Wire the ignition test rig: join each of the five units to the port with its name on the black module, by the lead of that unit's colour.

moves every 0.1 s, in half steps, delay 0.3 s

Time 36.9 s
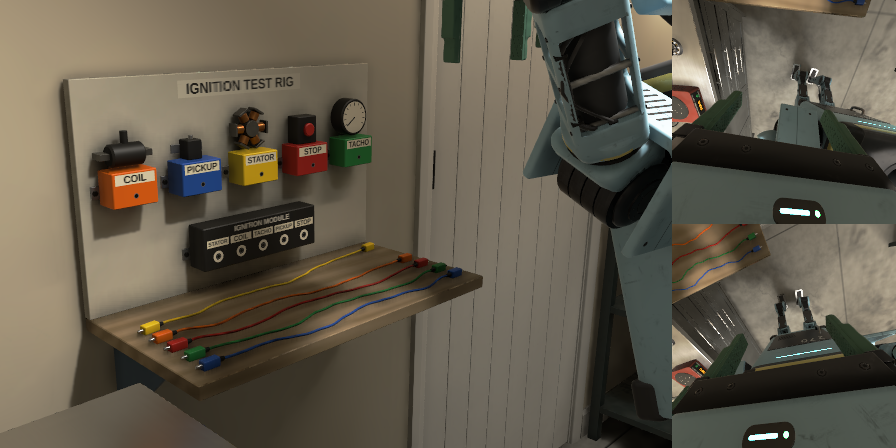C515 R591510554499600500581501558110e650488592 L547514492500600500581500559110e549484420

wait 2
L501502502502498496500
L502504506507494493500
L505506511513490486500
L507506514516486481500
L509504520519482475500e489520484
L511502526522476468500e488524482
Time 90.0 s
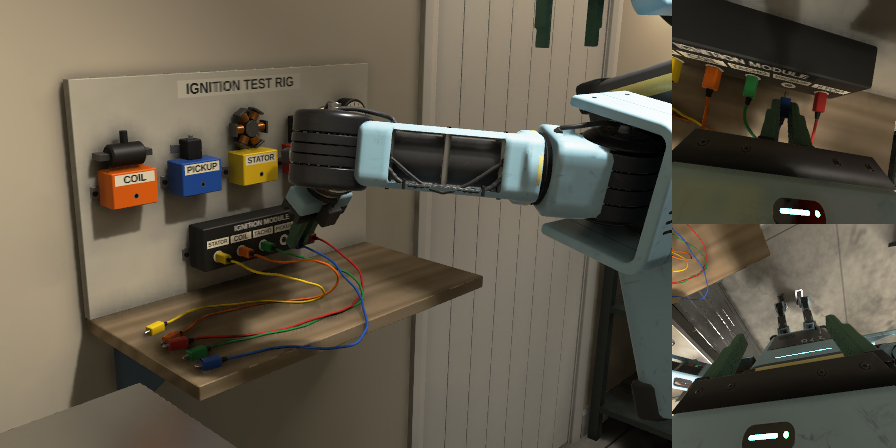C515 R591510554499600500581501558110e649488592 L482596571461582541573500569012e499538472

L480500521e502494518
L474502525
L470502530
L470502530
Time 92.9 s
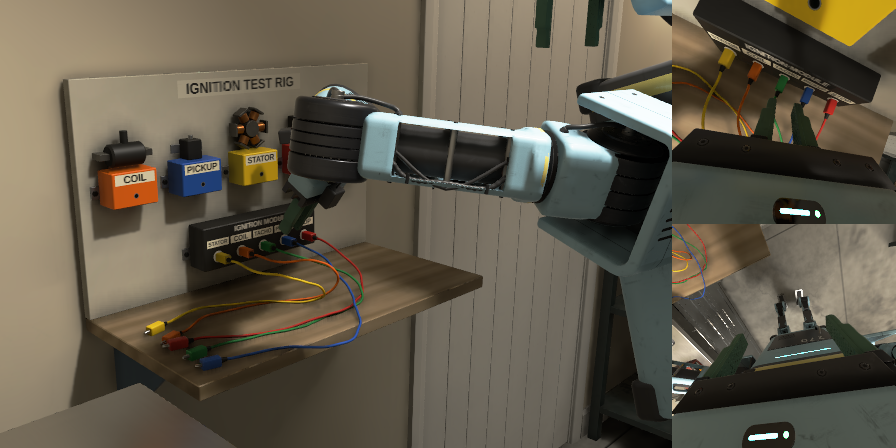C515 R591510554499600500581501558110e649488592 L480586559452582531554500584022e499534466

L473496429500464500500
L473498429498462501500e504500471
L472502432498462501500e504502471
L471504430500464500500e505502472
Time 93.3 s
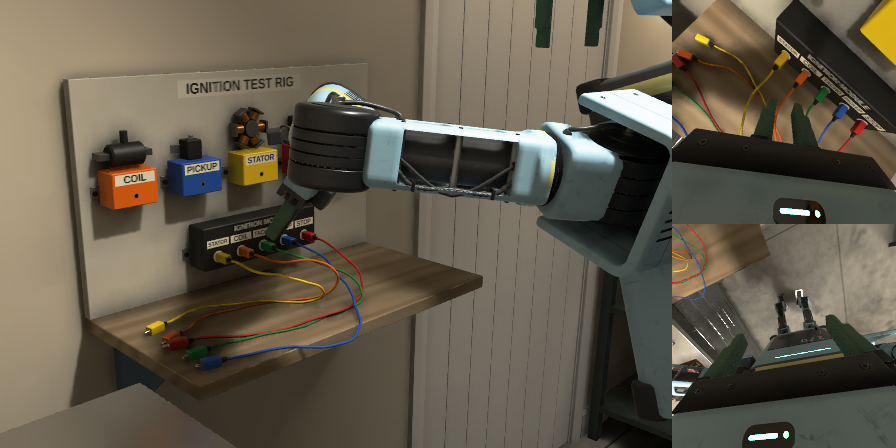C515 R591510554499600500581501558110e649488592 L474584544446582517529499596022e499535458

L473508429499464498500
L472506432498464501500
L472508432498462501500
L472510432498462501500
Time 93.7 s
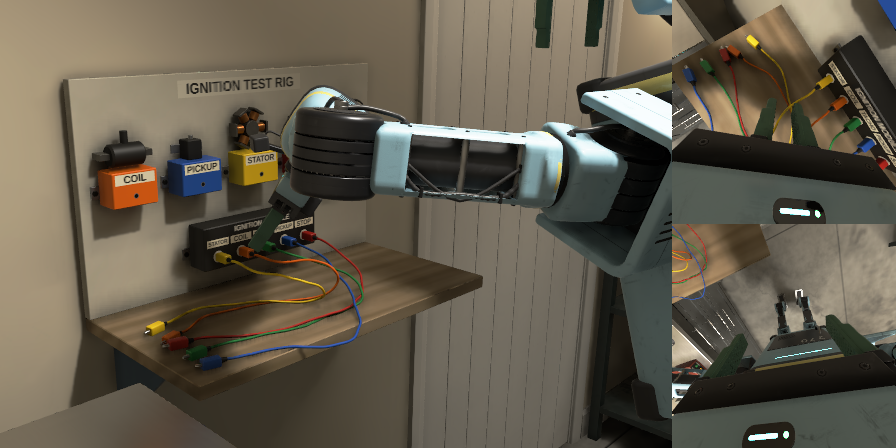C515 R591510554499600500581501558110e650488592 L468585529443582501502500600022e500535452

L472512432500464500500
L472516432500464500500
L473518433498464501500
L473520436498462501500
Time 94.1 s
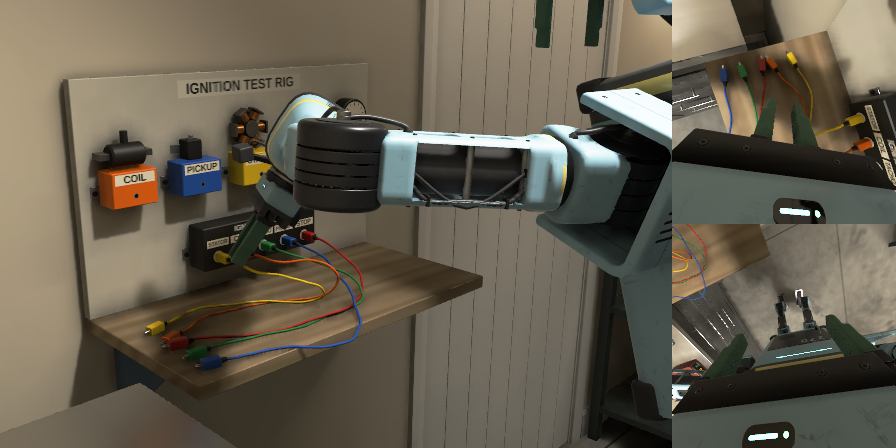C515 R591510554499600500581501558110e650488592 L462586514445582485474500597022e501537446

L474526438500462500500
L475532439500464500500
L480536446498466501500
L486540461498472501500
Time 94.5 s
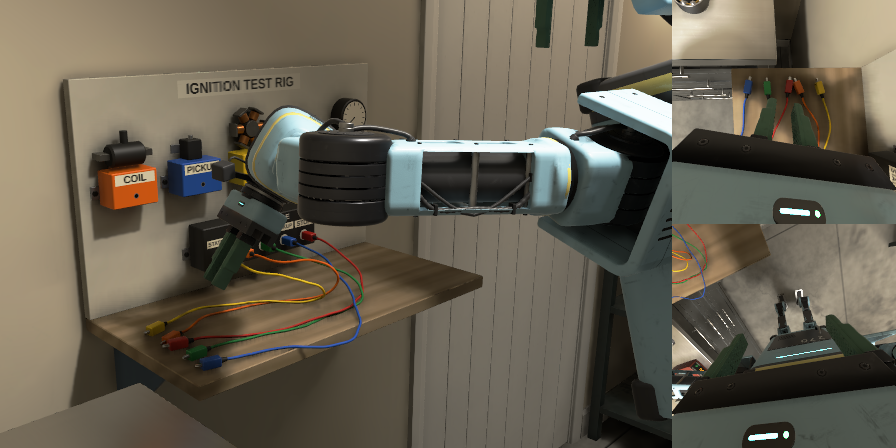C515 R591510554499600500581501558110e650488592 L456591500451582471449500586022e502540442

L492538478500482500500
L497524492500490500500
L501508497
hold
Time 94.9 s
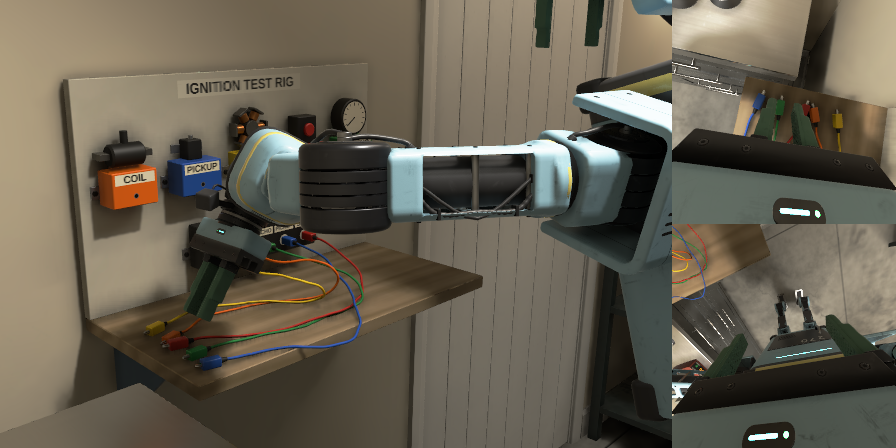C515 R591510554499600500581501558110e650488592 L452599490459582460431500572022e503542440

hold
L500516500e497496507
L499532503
L499538503
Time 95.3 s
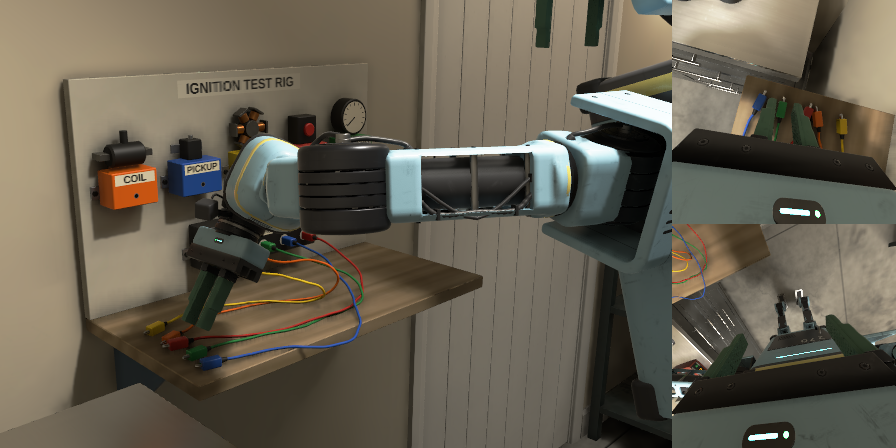C515 R591510554499600500581501558110e650488592 L452601490460582459428500570022e502543441

L500534500
L502528499
L500520500
L500510500
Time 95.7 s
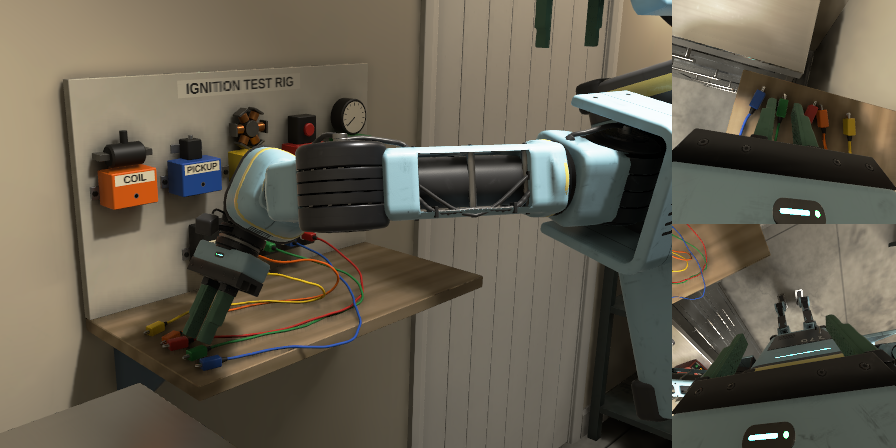C515 R591510554499600500581501558110e649488592 L452607490460582459429500570022e502543443

L500506500
hold
hold
L500498500500500500478
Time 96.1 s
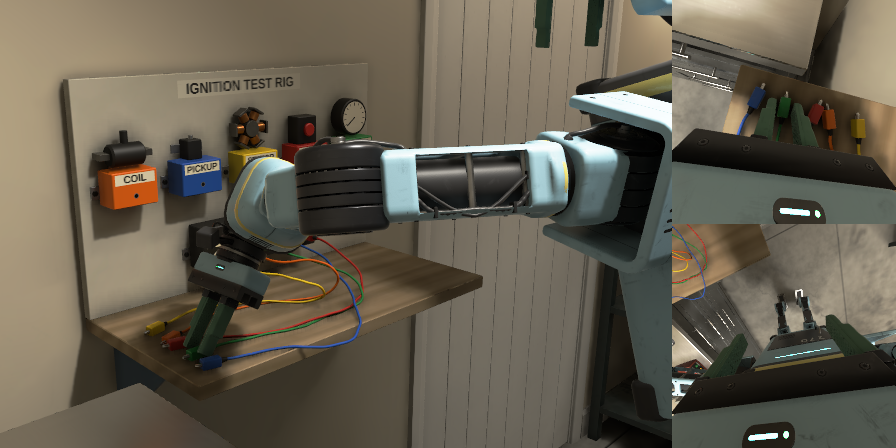C515 R591510554499600500581501558110e649488592 L452611490460582459429500570022e502544443

hold
hold
hold
hold
hold
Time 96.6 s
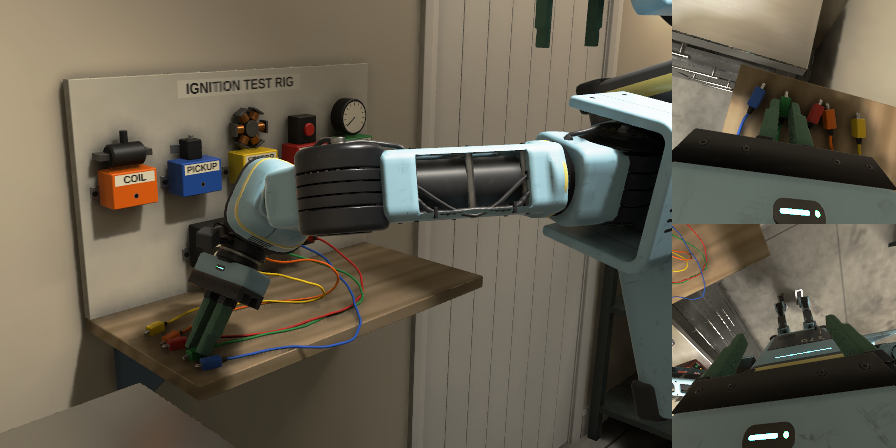C515 R591510554499600500581501558110e649488592 L452611490460582459429500570013e502544443

L501474502500504500500
L502446506500508500500
L512422521500518500500
L524414535500528500500
L537418550500532500500
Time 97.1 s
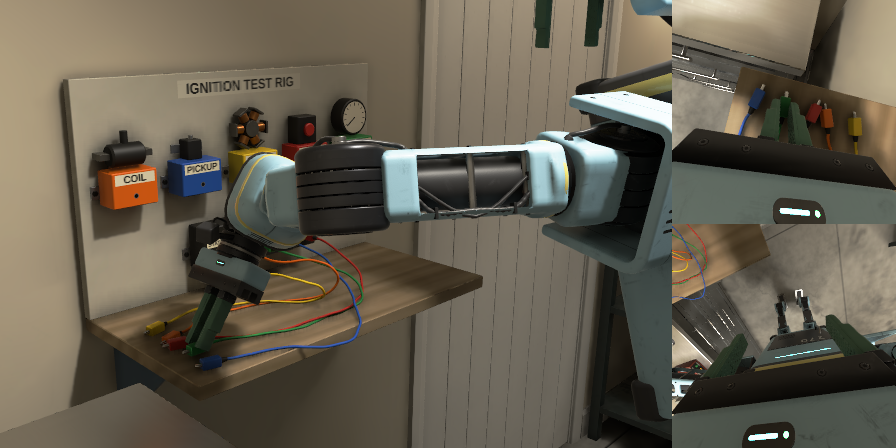C515 R590510554499600500581501558110e649488592 L452607490459582460430500571012e502544443

L545428561500532500500e498478508
L552438571500534500500e495474521
L554446575500534500500
L558456577499534498500
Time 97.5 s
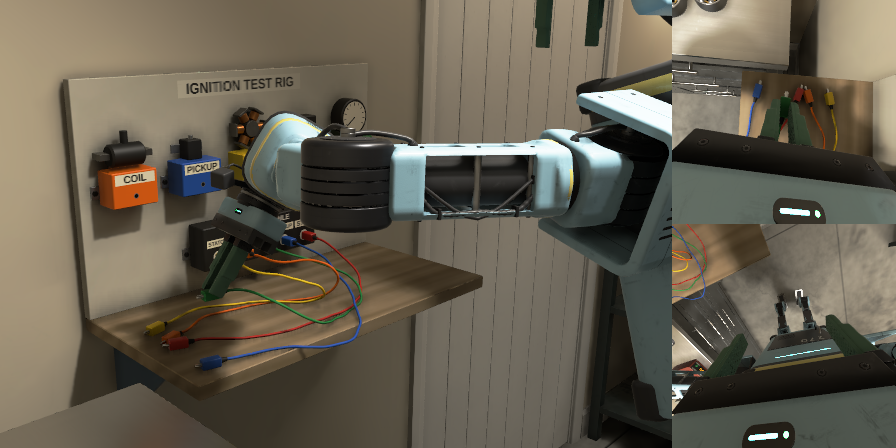C515 R591510554499600500581501558110e649488592 L458590498452582469446500584012e503541440

L560454583502536499500
L560462583500534500500e492472545
L560466583500534500500e494468555
L562468586500534500500
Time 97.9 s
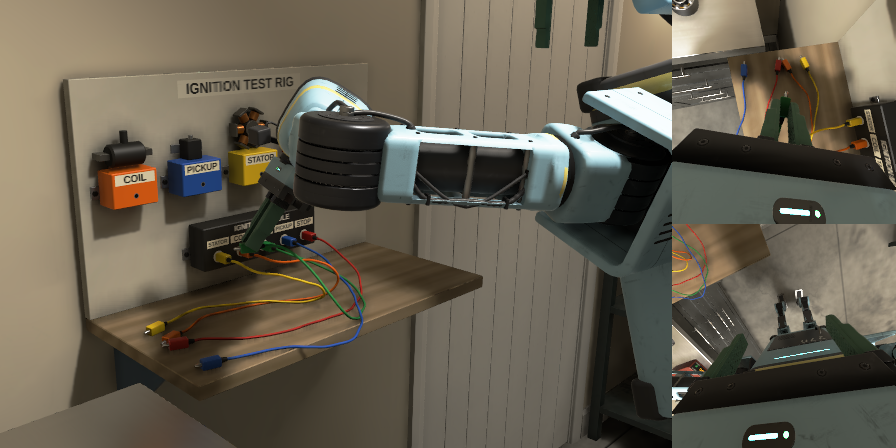C515 R591510554499600500581501558110e650488592 L470578514445582482469500595012e502536445

L563470588502534499500
L563474588502534499500
L561476589502534499500e504470565
L561478589500534500500
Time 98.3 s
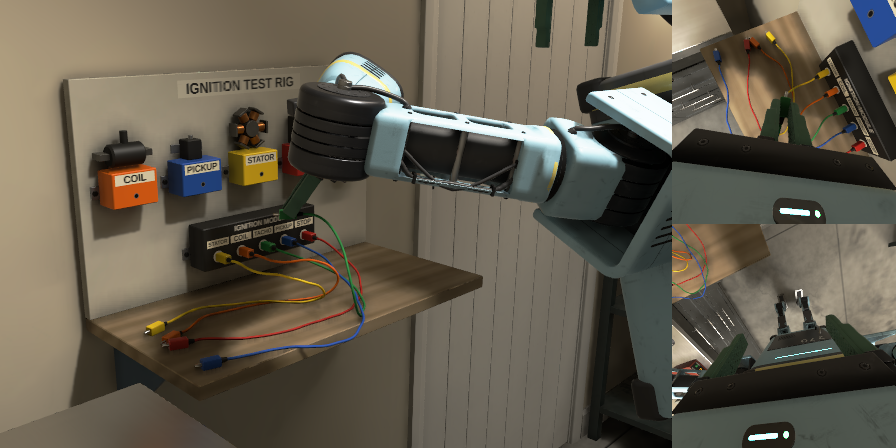C515 R591510554499600500581501558110e650488592 L484571532442581496494500600012e500530457

L562480591500534500500
L562482591502536499500
L560484590502536499500
L559486593502534499500e519482570
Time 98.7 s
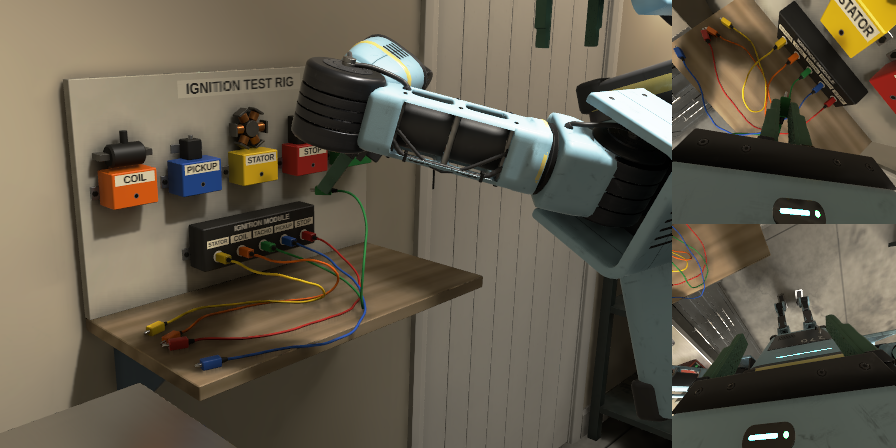C515 R591510554499600500581501558110e649488592 L497566551443581511519500598012e501524471

L560490595500534500500e522484570
L557492597500534500500e523490569
L553494597502534499500e524498566
L546498599502534499500e526498562
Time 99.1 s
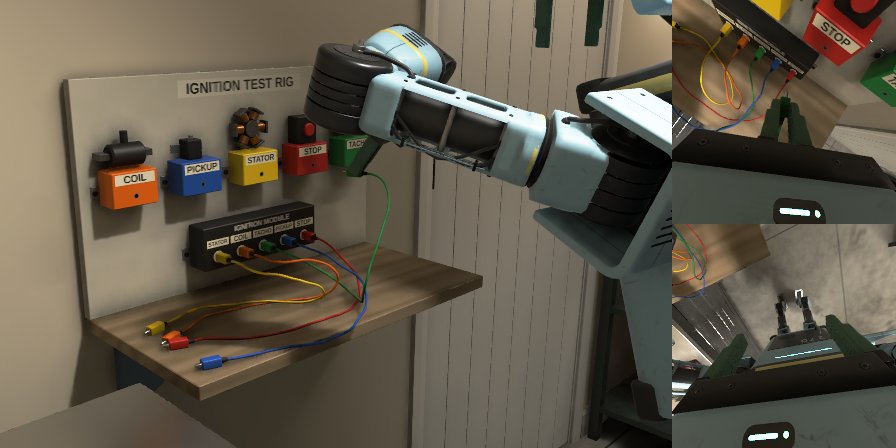C515 R591510554499600500581501558110e649488592 L510562571448582525543500590012e504521486

L537502596503534501500
L518510580503526501500
L499514559502516499500
L492508530500508500500
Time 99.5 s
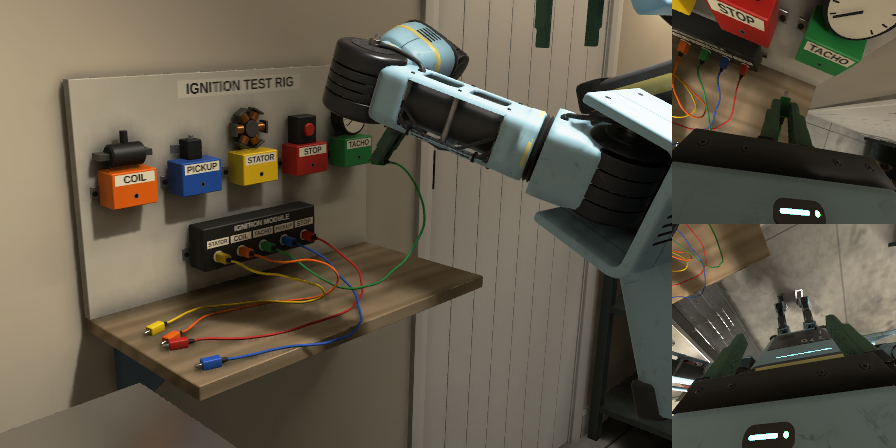C515 R591510554499600500581501558110e649488592 L521561592456582537565500576012e509520501

hold
L500500500
hold
hold
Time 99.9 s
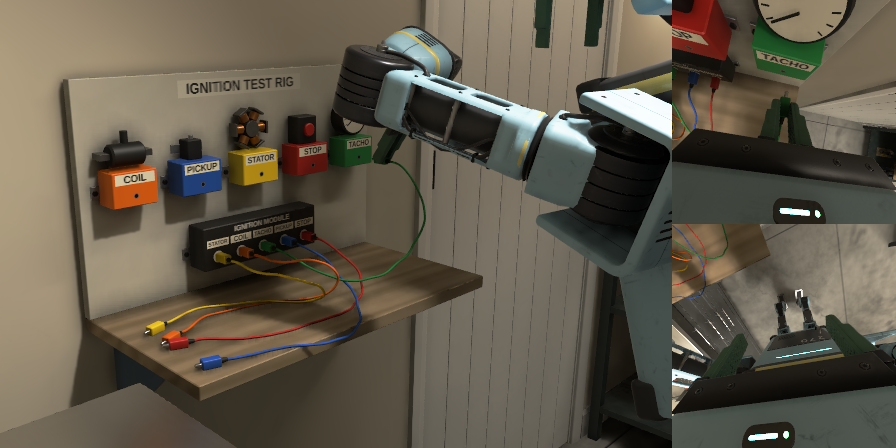C515 R590510554499600500581501558110e650488592 L522563602460582542573500569012e513522508

L490498500499500498500
L478496500498500497500
L473496504498500497500
L475498510
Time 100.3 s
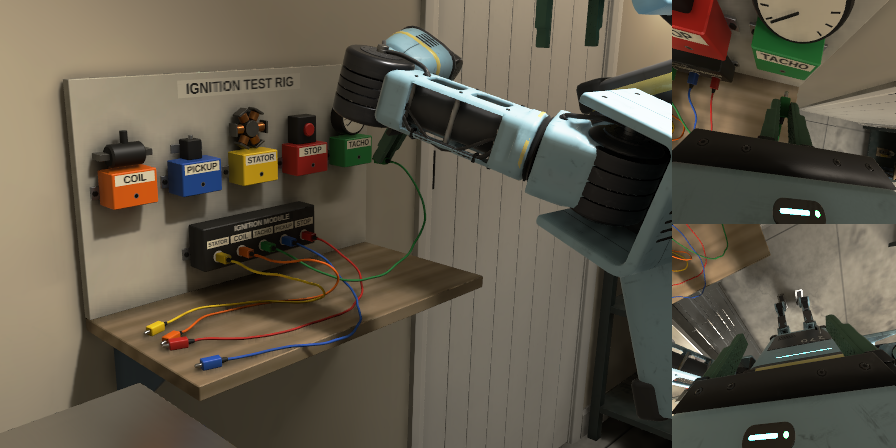C515 R591510554499600500581501558110e650488592 L522563602460582542573500569012e513522508

L482500512
L488500511
L488500511
L486500515
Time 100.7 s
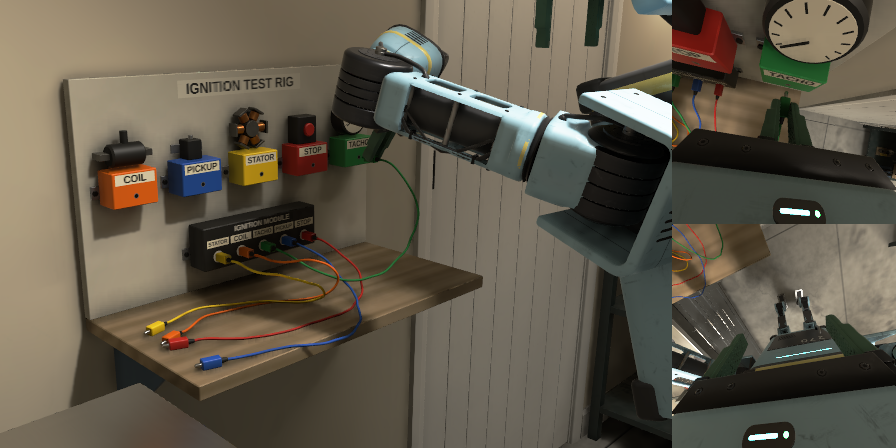C515 R591510554499600500581501558110e650488592 L517563603462583541573500569012e512523508

L483498517
L479500519
L474500525
L472500526
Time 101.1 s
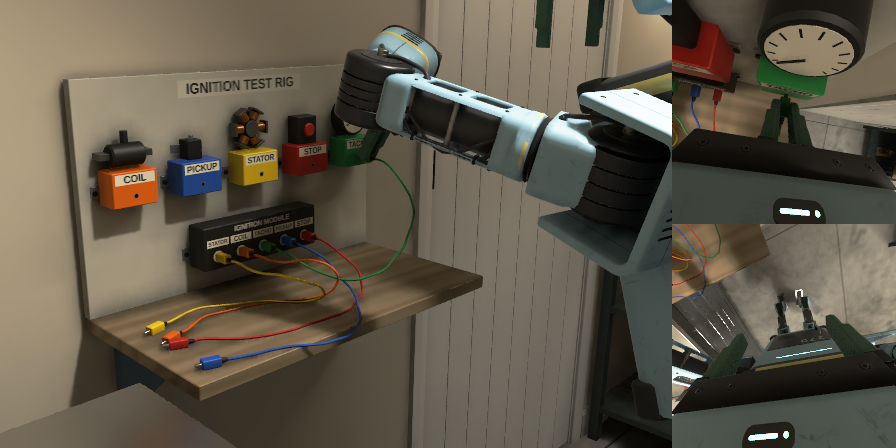C515 R591510554499600500581501558110e650488592 L515563606462583540573500569012e513524510

L469500529e507498510
hold
L479500519
L494500502
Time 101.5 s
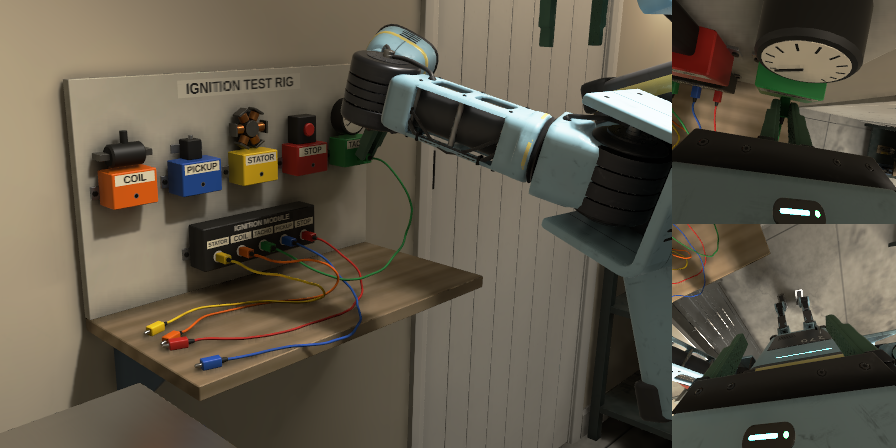C515 R592509552499600500581501558110e650488592 L514563607463585538573501568012e514524512

L504500495
L505500494
L505498494
hold
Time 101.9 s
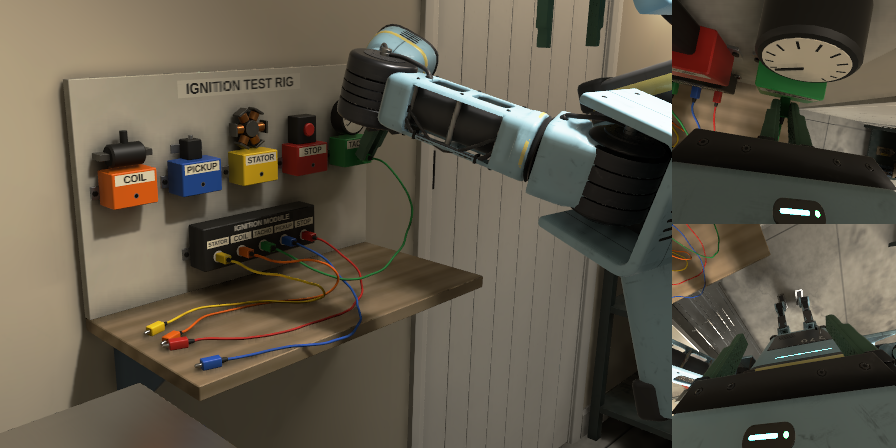C515 R591510554499600500581501558110e650488592 L514563607462584540573500569012e514523511

hold
L505498494499500498510
hold
hold
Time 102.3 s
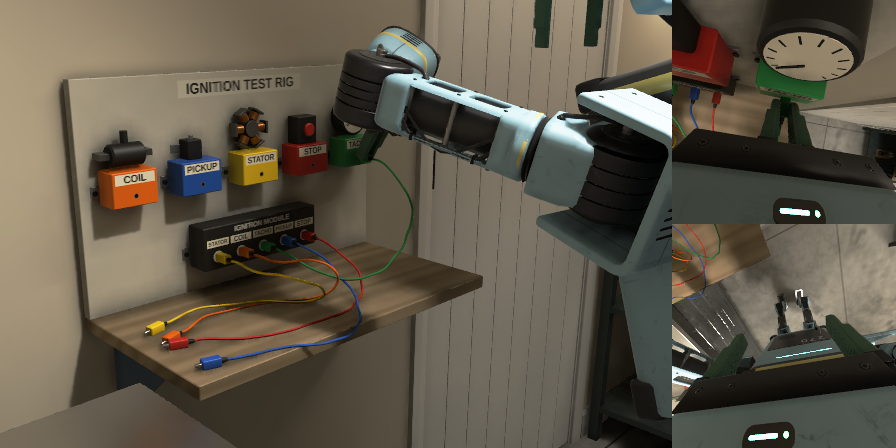C515 R590510554499600500581501558110e650488592 L514563607461582541573500569012e513523510

hold
hold
hold
hold
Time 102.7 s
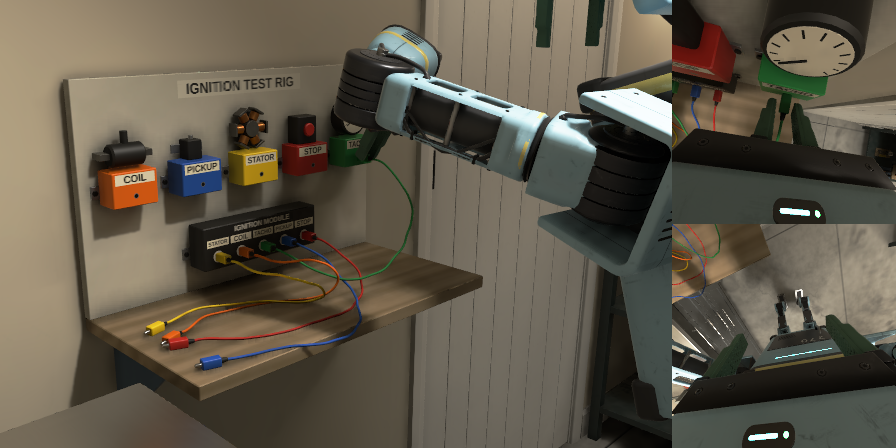C515 R591510554499600500581501558110e650488592 L515562605462583541573499569022e513523509

hold
L507478485500498500500
L510458469500494500500
L492452440500486500500e488466457
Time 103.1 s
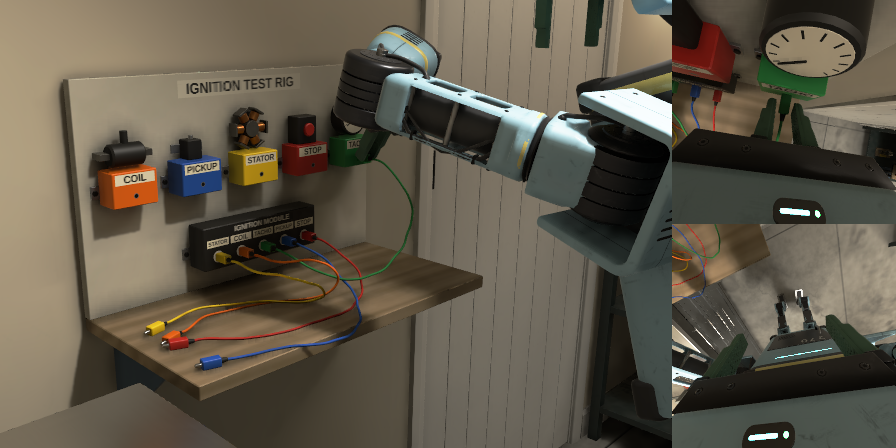C515 R591510554499600500581501558110e650488592 L515563606462583541573500569022e513523509

L468464415498478501500
L450476406498474501500
L443486406500474500500
L439494408500474500500
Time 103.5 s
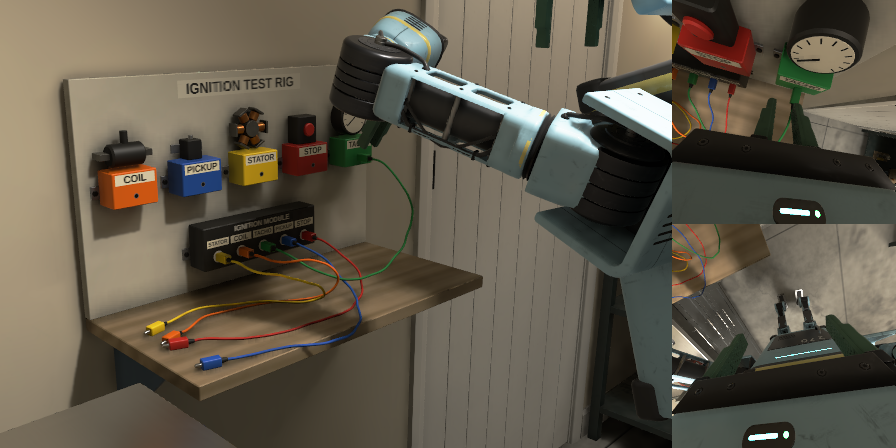C515 R591510554499600500581501558110e650488592 L514555596459583538567500574022e511519505

L436500408500472500500e478504425
L435504406498472501500e481506423
L436506408498474501500e484512428
L436512411498474501500e486518430
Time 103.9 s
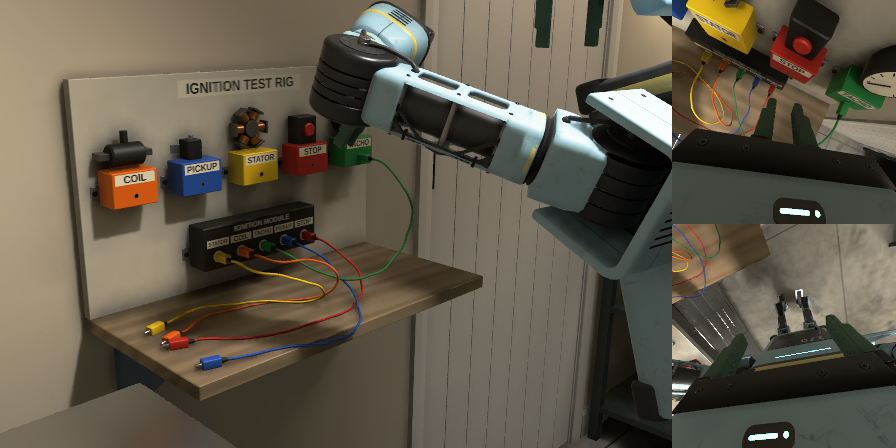C515 R591510554499600500581501558110e649488592 L502553576452583530552500585022e505519489

L434514412500474500500e490520429
L436518411500474500500e492522432
L436518411498474501500e496522435
L437524412498474501500e499526438
